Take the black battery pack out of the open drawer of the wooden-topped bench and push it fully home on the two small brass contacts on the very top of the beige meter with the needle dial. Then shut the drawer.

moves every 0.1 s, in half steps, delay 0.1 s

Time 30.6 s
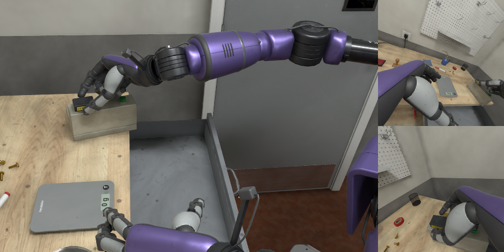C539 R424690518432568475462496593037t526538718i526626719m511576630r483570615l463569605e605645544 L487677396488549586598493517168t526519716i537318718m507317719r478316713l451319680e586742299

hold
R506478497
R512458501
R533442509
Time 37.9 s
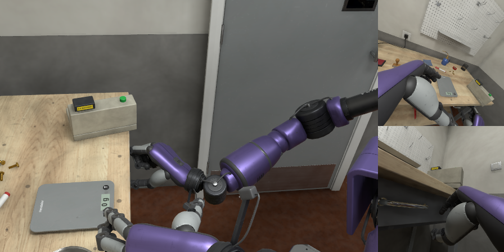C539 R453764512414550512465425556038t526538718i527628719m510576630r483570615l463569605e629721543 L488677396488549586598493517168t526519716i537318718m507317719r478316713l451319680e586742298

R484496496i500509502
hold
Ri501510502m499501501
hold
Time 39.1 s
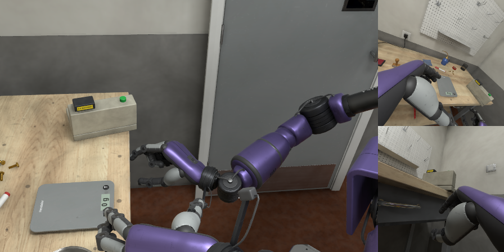C539 R468763513414550512464425556040t526538718i529632720m508576629r483570615l463569605e637725558 L487677396489549586598493517168t526519716i537318718m507317719r478316713l451319680e586742299

R571492507i500497500e553536531
R551492505i500498500
R533494505
R518496502i499498499
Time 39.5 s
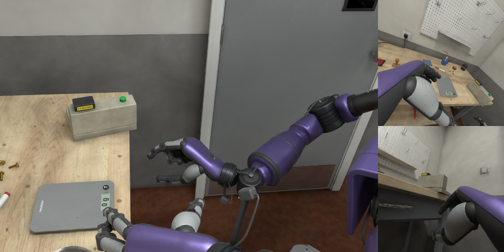C539 R483760515414550511463425555038t526538718i530628720m508576629r483570615l463569605e649732567 L487677396489549586598493517168t526519716i537318718m507317719r478316713l451319680e586742298

R508498497
hold
Ri500499500
hold
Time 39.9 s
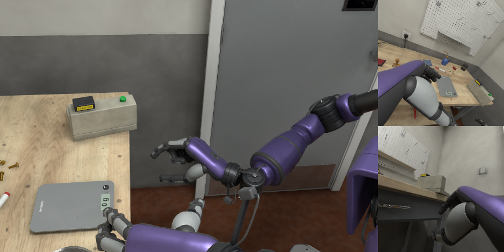C539 R485760515414550512464425555037t526538718i530627719m508576629r483570615l463569605e651733568 L487677396488549586598493517168t526519716i537318718m507317719r478316713l451319680e586742298

Rm500500501
Ri498499500
hold
Ri500499500
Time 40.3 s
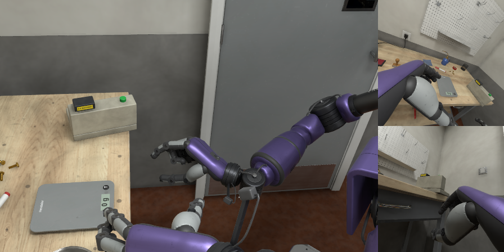C539 R485760515414550512464425556037t526538718i530628720m508576630r483570615l463569605e651733568 L487677396488549586598493517168t526519716i537318718m507317719r478316713l451319680e586742298

Ri500498500
Ri500498500
Ri500498500
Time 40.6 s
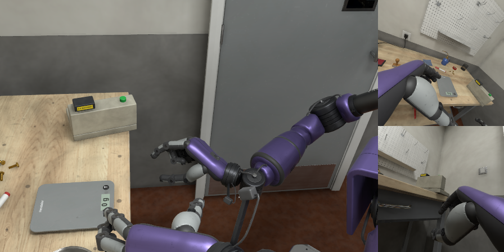C539 R485760515414550512464425556037t526538718i530628720m508576630r483570615l463569605e651733568 L487677396488549586598493517168t526519716i537318718m507317719r478316713l451319680e586742298

hold
Rm500501500
Ri498499500
hold
Ri500499500
Ri500498500m500500501
hold
Ri500498500
hold
hold
Ri498499499
Rm501501500
Ri500499500
Ri499499500
Rm499500501
hold
hold
hold
hold
hold
hold
hold
hold
hold
hold
hold
hold
hold
Ri500499500m499500500
hold
hold
Ri501500500
hold
hold
hold
hold
hold
hold
hold
hold
hold
hold
hold
hold
hold
Ri499500500
hold
hold
hold
hold
hold
hold
hold
hold
hold
hold
Rm500501500
hold
hold
hold
hold
hold
hold
hold
hold
hold
hold
Rm501500501
hold
hold
Ri499500500
hold
Ri498499500
hold
Ri498499500
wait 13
Rm499500500
hold
Ri500499500
hold
hold
hold
Ri500499500
hold
hold
Rm499501500
Ri500500499
hold
Ri501500500m499500501
hold
Ri499500500
Ri498499500
hold
Ri499499500
hold
hold
Rm499500500
Ri500499500
hold
hold
hold
hold
Rm499501500
hold
hold
Rm499500501
Ri500499500
Rm499500501
hold
hold
Rm499501500
hold
hold
Ri499500500m499500501
Ri500500499m498500501
hold
hold
Ri499499500
hold
hold
hold
hold
hold
Rm499501501
Ri499499500
hold
Ri499498500
Rm499501501
Ri499498500
done
